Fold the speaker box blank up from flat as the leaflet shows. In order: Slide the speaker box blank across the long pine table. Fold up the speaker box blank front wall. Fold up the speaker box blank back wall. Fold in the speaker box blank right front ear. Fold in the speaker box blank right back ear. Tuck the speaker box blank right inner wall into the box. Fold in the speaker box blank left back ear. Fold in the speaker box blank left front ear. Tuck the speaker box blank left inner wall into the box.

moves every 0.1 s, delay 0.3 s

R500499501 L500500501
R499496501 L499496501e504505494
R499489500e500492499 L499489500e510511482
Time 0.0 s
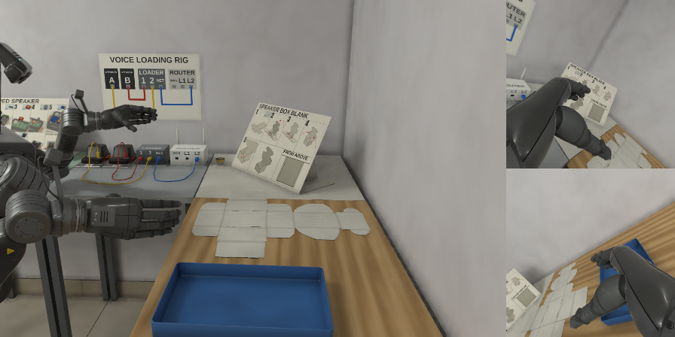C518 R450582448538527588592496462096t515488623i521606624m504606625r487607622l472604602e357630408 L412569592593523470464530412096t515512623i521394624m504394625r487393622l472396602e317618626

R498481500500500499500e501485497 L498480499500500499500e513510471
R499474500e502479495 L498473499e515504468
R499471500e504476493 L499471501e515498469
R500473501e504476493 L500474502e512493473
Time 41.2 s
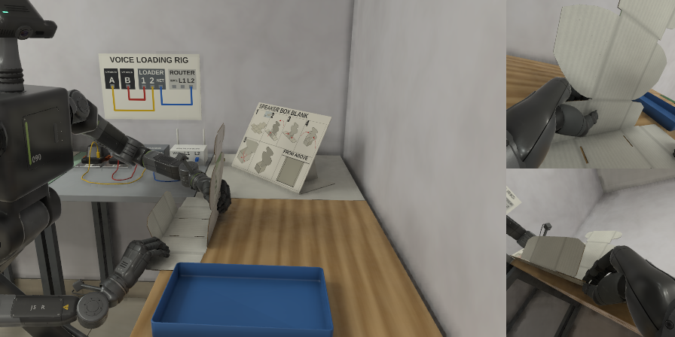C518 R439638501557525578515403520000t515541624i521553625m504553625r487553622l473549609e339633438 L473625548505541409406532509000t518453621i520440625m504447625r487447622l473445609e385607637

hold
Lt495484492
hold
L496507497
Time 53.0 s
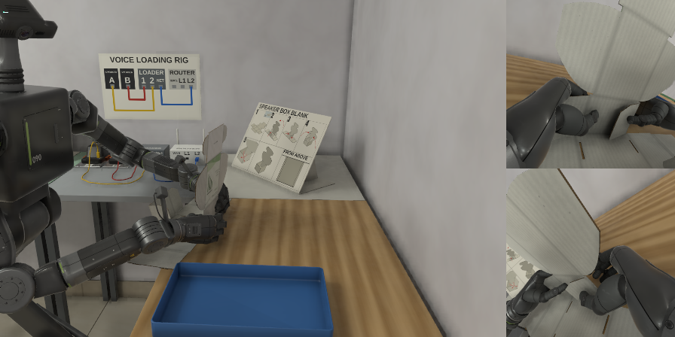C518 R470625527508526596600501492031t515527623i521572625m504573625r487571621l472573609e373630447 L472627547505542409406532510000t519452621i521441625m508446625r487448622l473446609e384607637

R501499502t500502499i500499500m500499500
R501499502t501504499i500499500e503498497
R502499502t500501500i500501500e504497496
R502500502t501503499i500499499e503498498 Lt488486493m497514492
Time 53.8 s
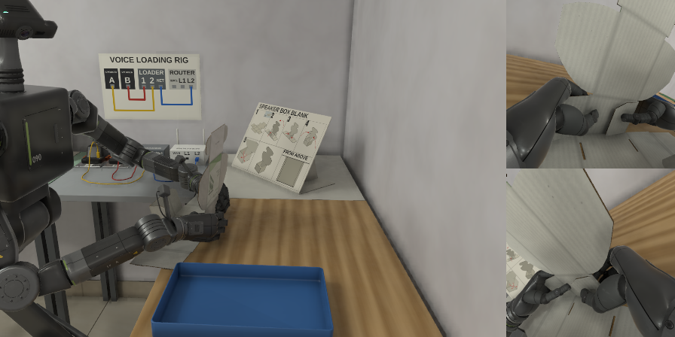C518 R471625529508526596600501491022t515532623i521568624m504570625r487569621l473570609e375630448 L472626547505542409406532510000t519452621i521440625m505446625r487448622l473446609e384607637

R498499490t500502500i500500501l500499500
R497500488t500504499i500499500
R497500484t500502500i500501500m500501500r500501500l500501500
R498499477499500500500t500494501i500505500m500505500r500506500l500505500 Li500518492m504515490
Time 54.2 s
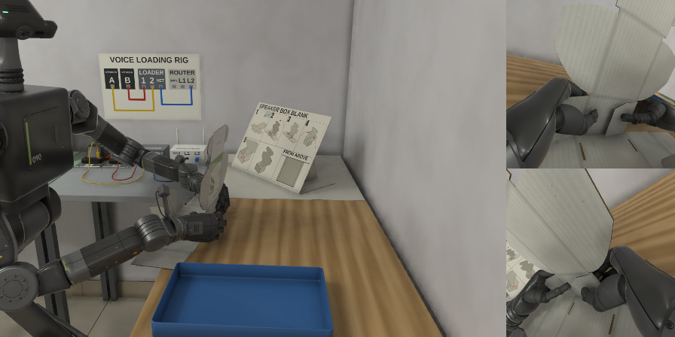C518 R470625529508526596600501491017t516534623i521565624m504567625r487565621l473568609e375629448 L472626547505541409406533510000t518452621i521440625m501447624r487448622l473446609e384607637

R498496469497500498500t499489502i500506501m500505501r500507500l500506500
R496494463495499496500t499486502i500508501m500506501r500508500l500508500
R488491462491496490500 Lt488486492i498516494m501514492
R478486462486493482500t500494500r500503500
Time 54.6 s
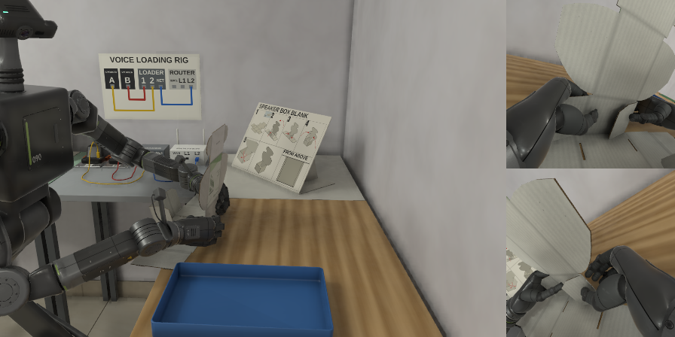C518 R469625521508527596600501491022t516531623i521568625m504570625r487568621l473570609e373629443 L472626548505541409406532510000t519452621i522440625m503447624r487448622l473446609e384608636

R470484463482490475500
R466483464480489471500 Li498516493m504515491
R465488465479488469500
R466496465479487469500e467486473
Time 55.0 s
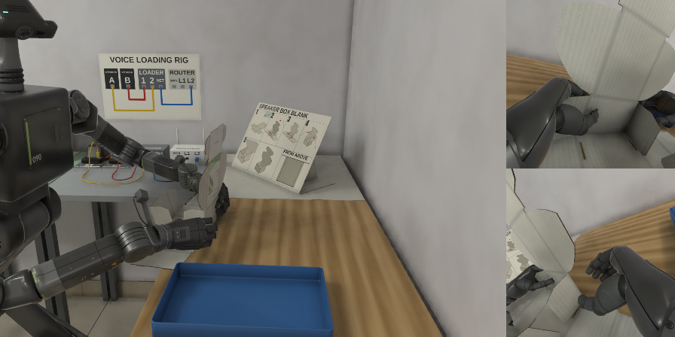C518 R463621506509539591598482499039t515520625i521574625m504574626r487575621l473577609e369624428 L472626548505541409406532510000t519452621i523440625m501447624r487448622l473446609e383607637

R469506466479486469500e463502494 Lm501514492
R471517466480485468500e462514509
R474525467481485469500e465515513
R477530469483486471500e473511512 Lm503515491
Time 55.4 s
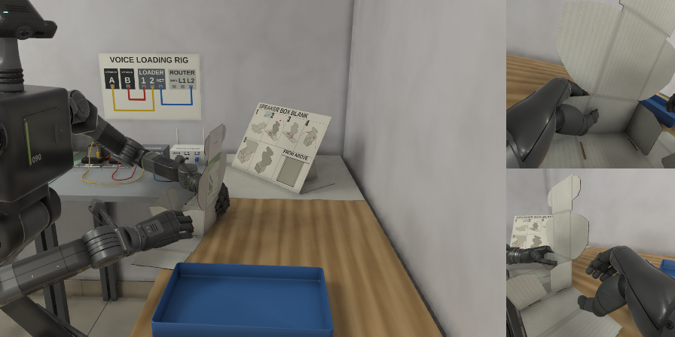C518 R450619491516560578581447525040t515519624i521574625m504574626r487575621l473577609e357615412 L472627548505542409406532510000t519452621i523441625m505447624r487448622l473446609e383607637

R483532477486487476500
R490533489491489484500
R496526497495492491500 Lt488485492m502514492
R499514500
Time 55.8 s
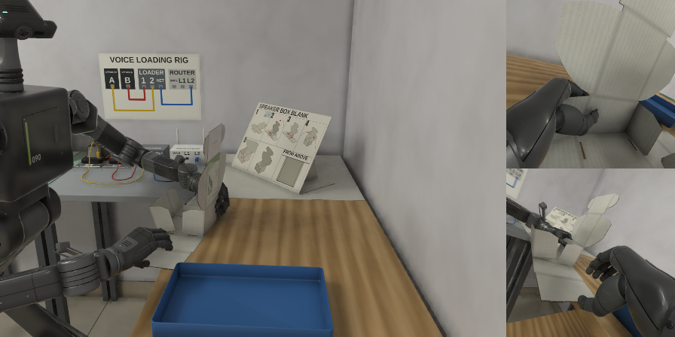C518 R440628478530569566546429554040t515519624i521574625m504574626r487575621l473577609e344619415 L472626548505542409406532510000t519452621i523441625m503447624r487448622l473446609e383607637

hold
Li497517493m504515491
hold
hold
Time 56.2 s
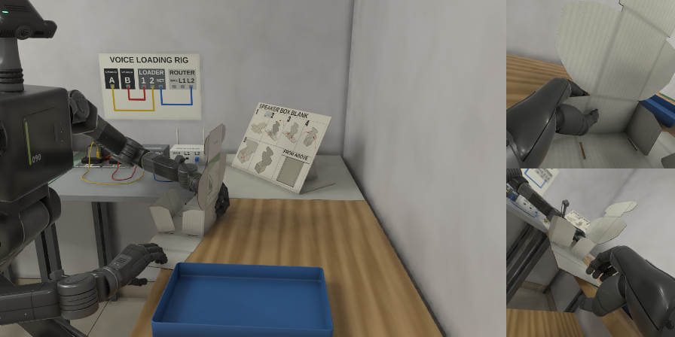C518 R438637476532570564532428562040t515519624i521574625m504574626r487575621l473577609e342622419 L472626548505542409406532510000t519452621i523441625m501447624r487448622l473446609e383607637

Li500518492m503514491
R500500501
Lm502514492
Li498517493m500512494
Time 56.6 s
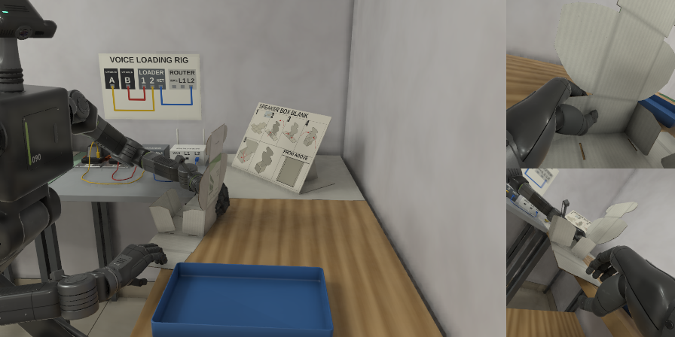C518 R438637476532570564533428562040t515519624i521574625m504574626r487575621l473577609e342622419 L472626547505542409406533510000t518452621i520440625m502447624r487448622l473446609e383607636

hold
hold
Lm502514492
R499500501501501499500t500503500i500497500m500497500r500497500l500498500
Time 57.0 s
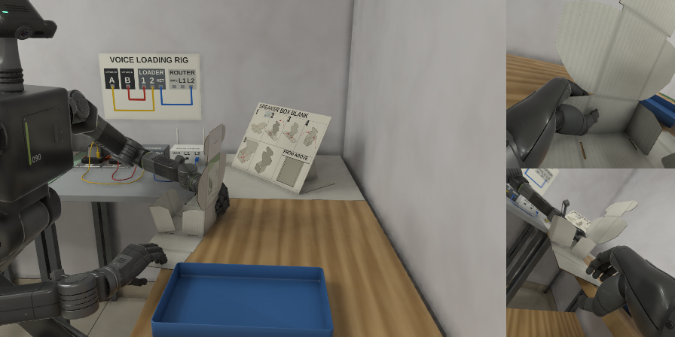C518 R438637477532570564533428562040t515519624i521574625m504574626r487575621l473577609e342623419 L472627548505542409406532510000t519452621i522441625m504446625r487448622l473446609e383607637

R491501505504505497500t500505500m500498500l500497500
R482501510508509494500t500503500m500498500r500498500l500499500 Lm500512494
R477502512511512493500i500499500m500499500r500497500l500496500
R478502512512512493500t501505499i500496499m500497499r500494500l500494500
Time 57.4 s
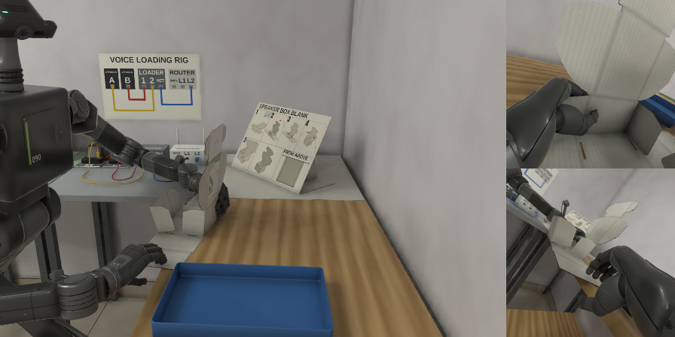C518 R437637477533569564533428561037t515521624i521573625m504573626r487573621l473576609e342623419 L472627548505542409406532510000t519452621i522441625m505446625r487448622l473446609e383607637

R485502511510510494500t500504500i500495500m500495500r500496500l500496500
R492502512508507494500m500495500r500495500l500495500 Lm501513493
R498502513507504494500t500502500i500496500m500495500r500496500l500496500
R500502512506503495500t500503500i500496500m500496500r500497500
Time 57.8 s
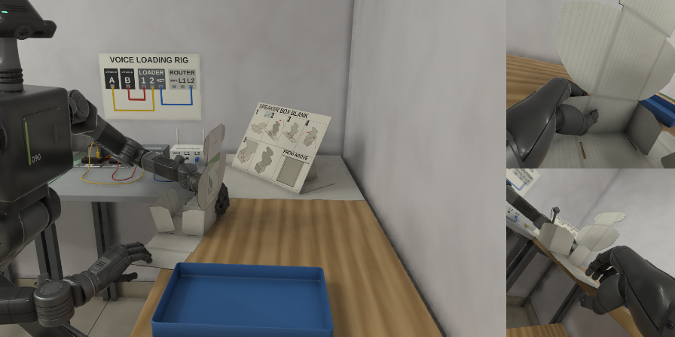C518 R429637482549556567534417544030t515525624i521569625m504570625r487568621l473570609e326627431 L472626548505542409406533510000t519452621i522440625m504446625r487448622l473446609e383607637

R501500508504502497500t500502500i500499500m500499500 Lm497510495
R501500503t500506498i500497499m500499499
Rt500499500i501500500m500499500
Rt500503500i500498500r500495500l500494500 Lm500513493
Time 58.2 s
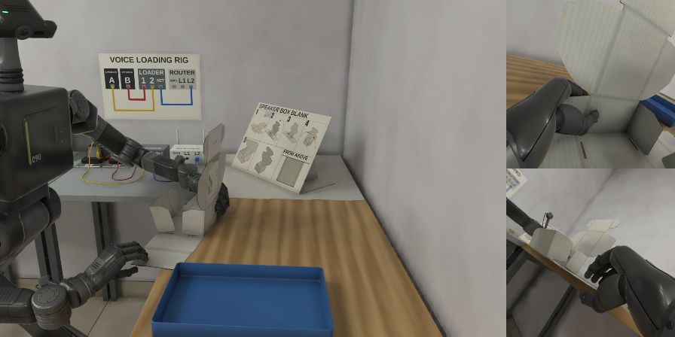C518 R428637487558545568530411534021t515528624i521564625m504564625r487564621l473566609e320631443 L472627548505542409406533510000t520452621i522441625m508446625r487448622l473446609e383607637

Rt500498501i500500501r500498500l500498500
Rt500503501i500496500m500495500r500495500l500495500
Rt500503500i500495500r500495500l500494500
Rt500504500i500494500m500495500
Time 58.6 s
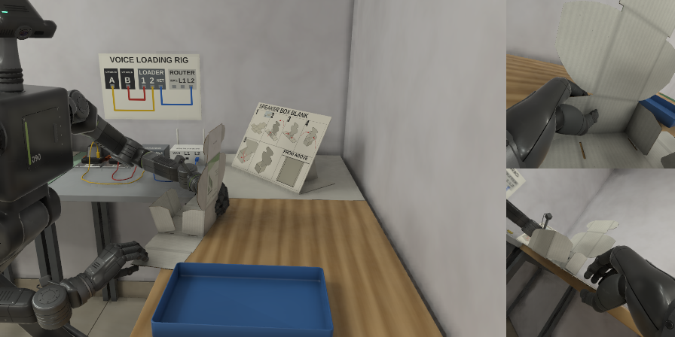C518 R428637487558544568529410534017t515531624i521563625m504563625r487562622l473563609e320631444 L472626548505542409406532510000t519452621i522441625m505446625r487448622l473446609e383607637

Rt500505500i500495500m500495500r500495500l500494500
Ri500495500m500495500r500495500l500495500
Rt500504500i500494500m500495500r500495500
Rt500505500m500495500
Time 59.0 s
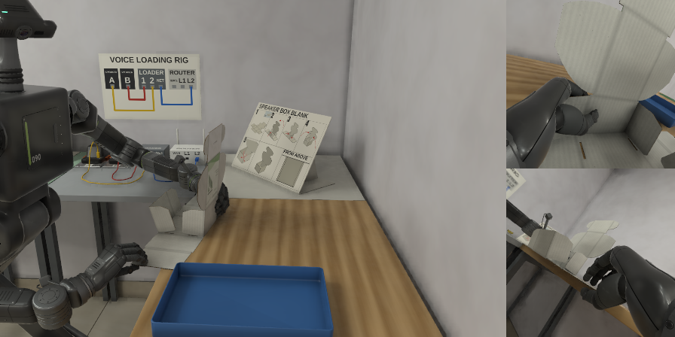C518 R428637487558544568529410534009t515534624i521557626m504558625r487556622l473557609e320631444 L472626548505542409406532510000t519452621i522441625m505446625r487448622l473446609e383607637

Rt500503499i500498499m500499499r500499500l500497500
Rt500508497i499496498m500499498r500498499
Rt501513495i499494497m500497498
Ri499493497r501497499
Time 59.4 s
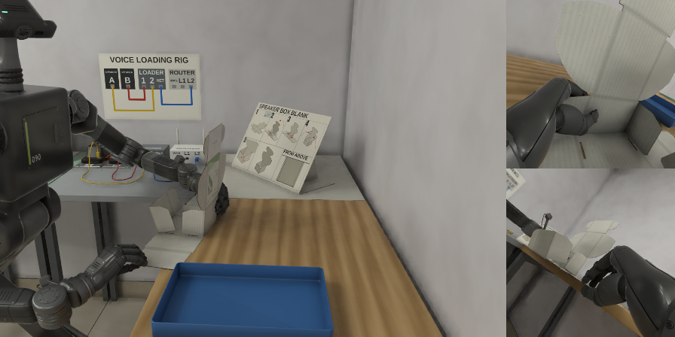C518 R428637487558544568529410534002t515536625i521554626m504554626r487552622l473553610e320631444 L472626548505542409406533510000t519452621i522441625m505446625r487448622l473446609e383607637

Rt501512496i499492497m501496498
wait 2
R502500499
R504500497500498501500
R508500494500497501500
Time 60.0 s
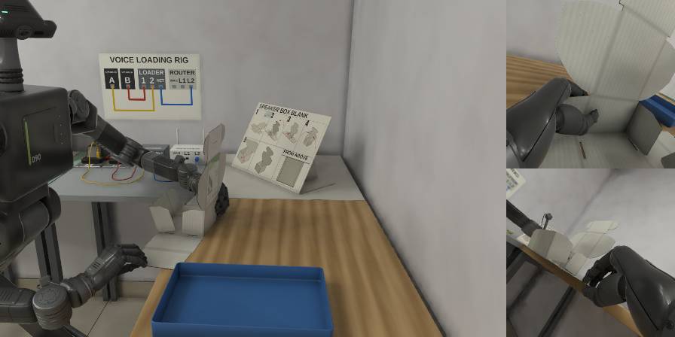C518 R428637487558544568529410533001t515538624i520553626m504554625r488552622l473550610e320631445 L472626548505542409406532510000t519452621i522441625m505446625r487448622l473446609e383607637

R513501492500495501500e518501486
R515501491500494501500e522501485
R516501491500494501500e524500486 L500507499
R517500491500494501500e524500488 L499508499
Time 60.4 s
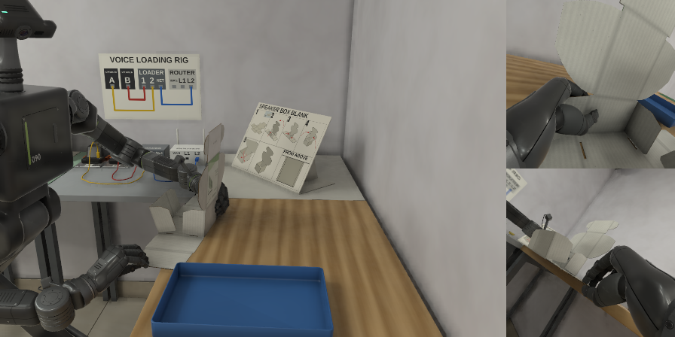C518 R430637486556544570528410534000t515538624i520553626m505554625r488552622l473550610e322632443 L472626548505542409406533510000t519452621i522440625m505446625r487448622l473446609e383607637

R517501492500494500500e524500489
R516501493500495500500e523499491 L499509499
R513500494499496501500e518499493 L499510498
R510500496499497501500e514499495 L499511498
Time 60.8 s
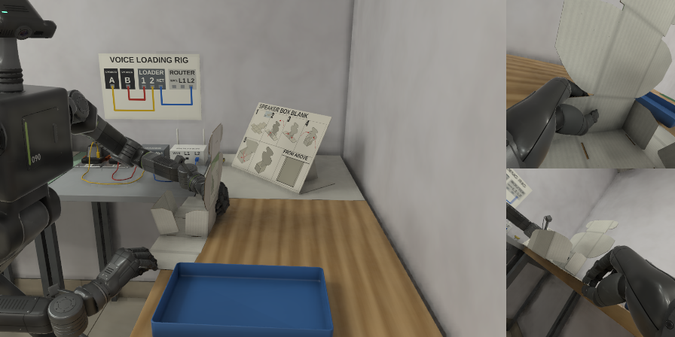C518 R436637483550544575525410536000t515538624i520553625m505554625r488552622l473550610e332632438 L472626548505542409406533510000t519452621i522440625m505446625r487448622l473446609e383608636

R506501498
Lt500480489i498516494m500508496
hold
hold
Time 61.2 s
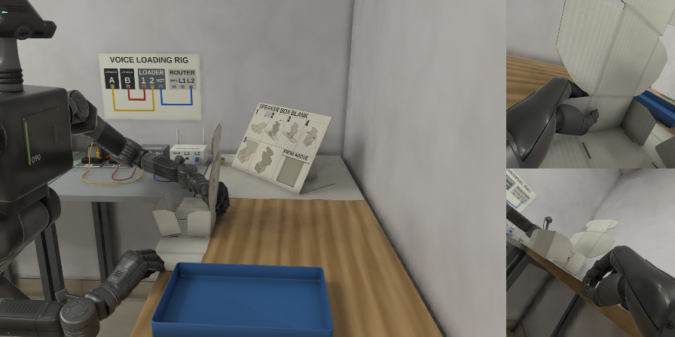C518 R440637481546544577523410538000t515538624i520553625m505554625r488552622l473550610e339632435 L472627548505541409406533509000t519452621i522440625m505446625r487448622l473446609e383608636

Lt497484491i500518493m500510495
Ri500493497m500497499r500497498
hold
Lt495485492
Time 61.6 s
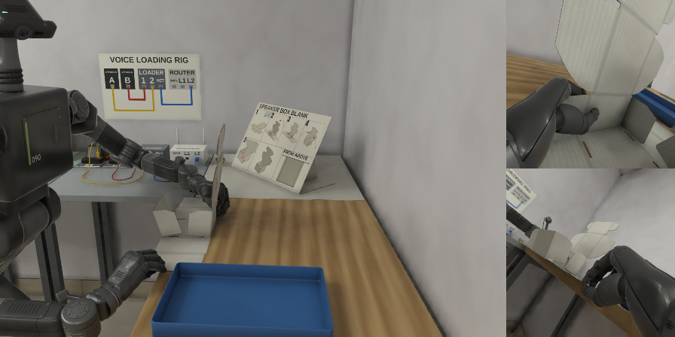C518 R440637480546544577523410538000t515538624i520553625m505554625r488552622l473550610e340632435 L472627548505541409406533509000t522449620i520439625m505445625r487448622l473446609e383608636

hold
L497507498
L496507498
L495508498t494485492
L494508498
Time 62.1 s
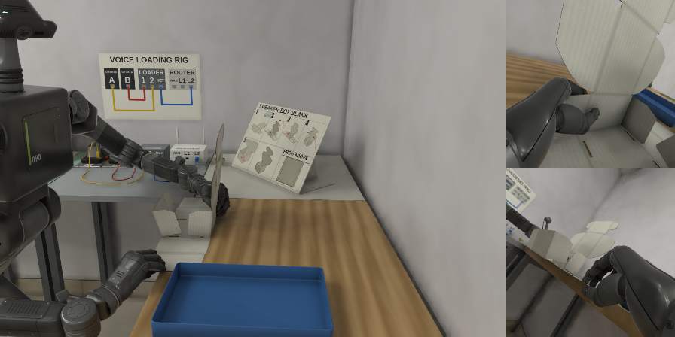C518 R440637480546544577523410538000t515538624i521553625m504554625r487552621l473550610e340632435 L472627548505542409406533509000t523449620i522439626m505446625r487448622l473446609e383608636

hold
L496508498
Lt493485492m500512494
hold
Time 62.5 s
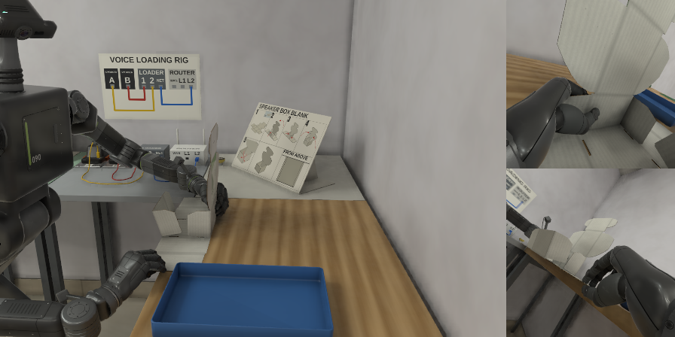C518 R440637480546544577523410538000t515538624i521553625m504554625r487552621l473550610e340632435 L471627548506542409406533509000t523450620i522439626m504445625r487448622l473446609e382608636

hold
R502499500498499502500t501506498i500497499m500499500r500499499
R503499501496498503500t501500500i500499500m500499500r500499500
R503498501494497504500t500499500i500501500m500501500r500501500l500501500 Lt492485492m502513494
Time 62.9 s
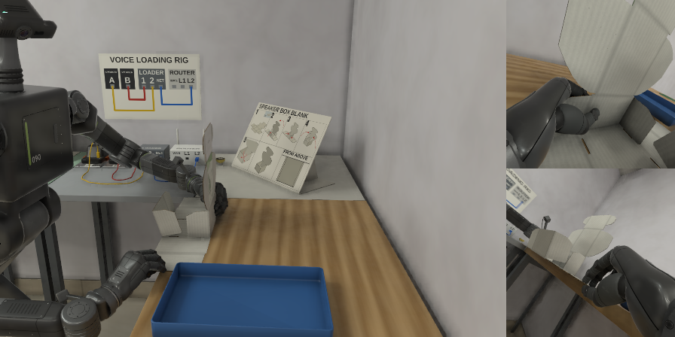C518 R440637480546544577523410538000t515538624i521553625m504554625r487552621l473550610e340632435 L471627548506541409406533509000t522450620i522439626m503445626r487447622l473446609e382609636

R503497501494497504500t500501500
R503493503492497505500t500501500i500501500m500502500r500502500l500502500
R504488505489497506500t500502499m500501500r500501500l500501500
R504481508486496507500t500496499i500507500m500507500r500508500l500505500
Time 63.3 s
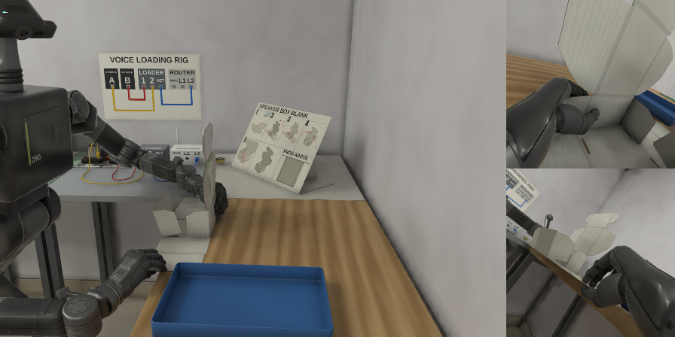C518 R440637481543549576524413542003t516535624i521554626m504554625r487552621l473551610e341630432 L471627548506541409406533509000t522450620i522439626m503445626r487447622l473446609e382609636

R504477510485496507500t499499499i500505500m500503500r500506500l500505500
R503474511490497505500t499493499i500509500m500508500r500511500l500510500
R503472510496497502500t500497500i500504500m500503500r500505500
R503469513500495501500t500492500i500508500m500508500r500508500l500511500 Lt491486492
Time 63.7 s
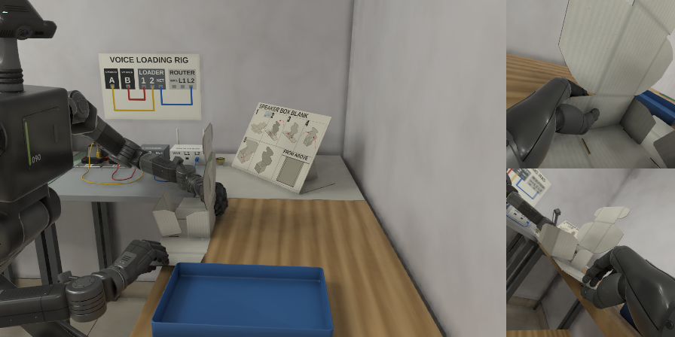C518 R441633482535562570529422555007t515534624i521556625m504557625r487555621l473553610e345626424 L471627548506541409406533509000t522450620i522439626m505444626r487447622l473446609e382609636

R504464517500492500500t500495501i500503500m500503500r500503500l500507500
R505462521502490500500t500490500i500508500m500508500r500508500l500511500e532492498
R505461525503489499500t500494500i500503500m500503500r500503500l499505500
R505462530506489498500t501491500i500507500m500507500r500507500l499507500
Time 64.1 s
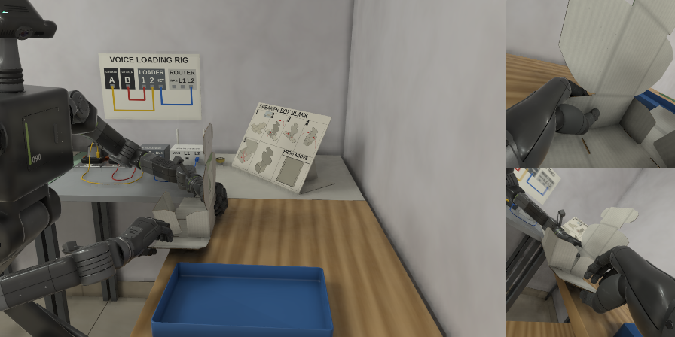C518 R441622487528570566529429564021t515528624i521564625m504564625r487565621l473564610e352621417 L471627548506541409406533509000t522450620i522439626m505444626r487447622l473446609e382609636

R505465535509488498500
R504471540511488498500t500496500
R503477544511487498500
R503486545511488498500t500501500 Lt490486492m500513493
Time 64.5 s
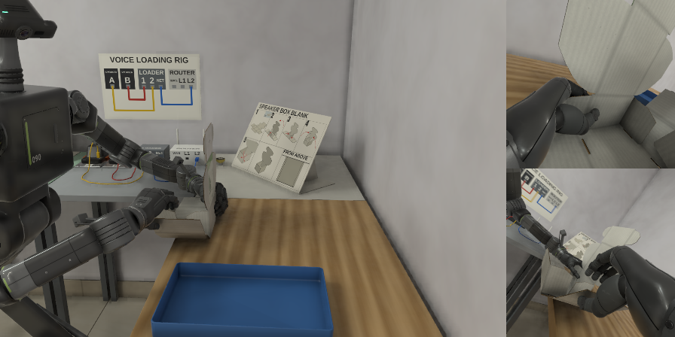C518 R443607497519567572518426565039t515517624i521571625m504571625r487572621l472573610e366618418 L471627548506541409406533509000t522450620i522439625m505445626r487447622l473446609e382608636

R502492542510490499500t500502500
R501497527506494500500t500503500
Rt499503500
hold
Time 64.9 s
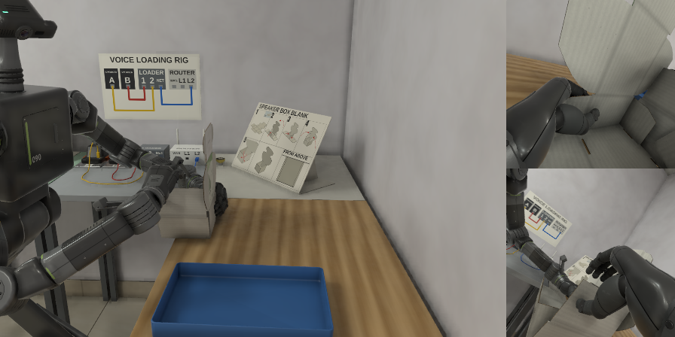C518 R444597515507555583506417555046t515513624i521574625m504574625r487575621l472576610e379621432 L471627548505541409406533509000t522450620i522439625m505445626r487447622l473446609e382608636

Rt500503500
Rt500503500
Lt489486493
R501500501502500500500
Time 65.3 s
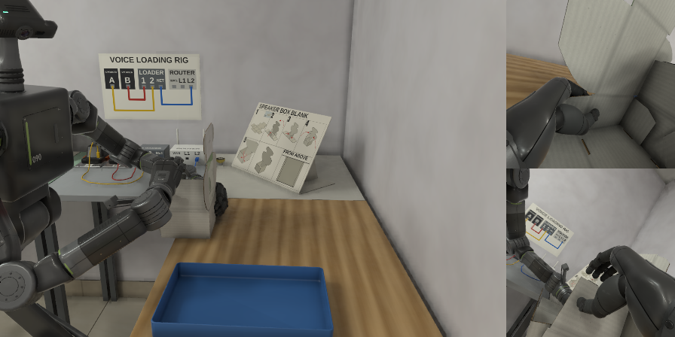C518 R444596522502551586503414551043t515516624i521574625m504574625r487575621l472576610e382623438 L471627548505541409406533509000t522450620i522439625m504445625r487447622l473446609e382608636

R500502507508500500500t500502500
R500506513513500499500t500501500l500501500
R499512509512500499500
R499516500507500500500t500498500i500502500m500502500r501501500l500502500
R499519493500500500500
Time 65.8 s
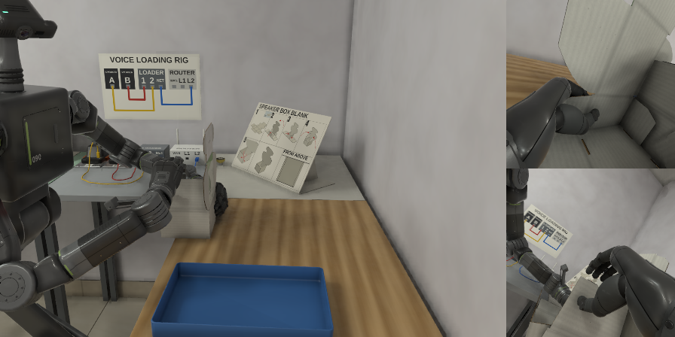C518 R444596523502547588503412547041t515518624i521574625m504574625r487575621l472576610e381624440 L471627548505541409406533509000t522451620i522439625m504445625r487447622l473446609e382608636

R499519490495500500500t500495500i500503500m500503500r500503500l500503500e495499488
R500516491489500500500t500494500
R500512494485500501500t500493500i500502500m500502500r500503500
R500512496487500501500i500504500m500503500r500503500l500503499 Lt488487492m501514492
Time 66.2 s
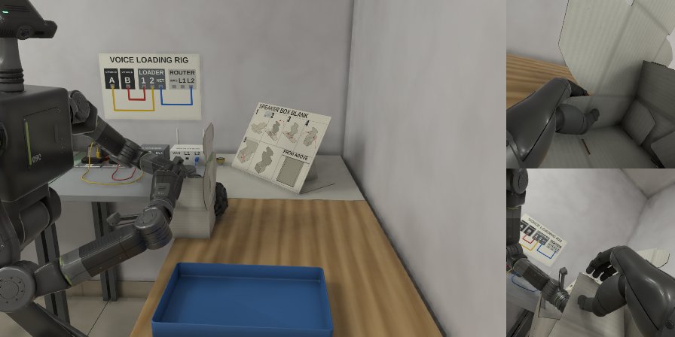C518 R443602524503538593502407538041t515519624i521576625m504576625r488576621l472578610e376628445 L471627548505541409406533509000t522451621i522439625m504445625r487447622l473446609e382608636

R500513496491501501500t500499500m500503500r500503500
R499511498492504502500t500499500i499504500m500504500r500504500l500504500
R498507499491507504500t500498500i499503500m500503500 Lm498512494
R496504501490509506500i499504500m500503500r500503500l500502500
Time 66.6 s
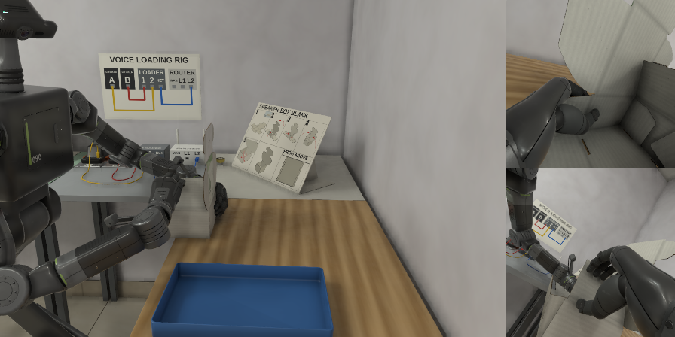C518 R443608522502553585503415553051t515513624i521579625m504579625r488579621l472581609e377625438 L471627548505541409406533509000t522451620i522439625m505445626r487447622l473446609e382608636

R496502501488511507500t500497500i500503500r500502500l500502500
R495501502489513507500t500497500i500502499m500503500r500503500 Lm501514493
R495500502492514507500t500497500i500502499m500503500r500503500l500503500
R494501501495514508500t500496500i500503500m500504500r500504500l501501500
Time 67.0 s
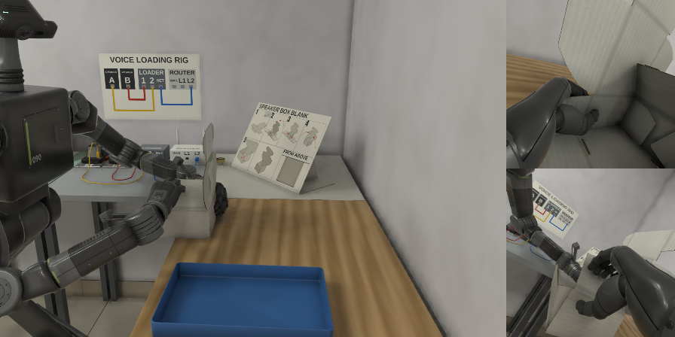C518 R442612521506563577512423562058t515511624i520585625m504583625r487583621l472585609e375624433 L471627548505541409406533509000t521451620i522440625m504445625r487447622l473446609e382608636

R493501501497515508500t500498500r500502500l500502500 Lt488487493m499513493
R492501501498516508500t500496500i500505500m500504500r500504500l501502500
R491500502499516508500t500498500i500502500m500502500r500502500l500502499
R492500501499515508500t500495500i501505500m500505500r500505500l500505498 Lm502514492
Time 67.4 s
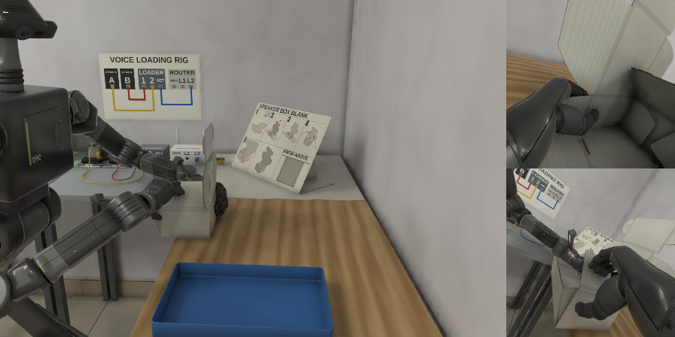C518 R440613521512573567531433567065t515507624i521588625m504586625r487587621l472588609e373621427 L471627548505541409406533509000t521451620i522440625m506445625r487447622l473446609e382608636

R493500501499515507500t500497500i501503500m500502500r500502500l499504499
R494501502500515507500t500494500i501506500m500505500r500505500l499507498
R494501502501515507500t500498500i500502500m500502500r500502500l499503499 Lm497511495
R495502503505514506500l500502499
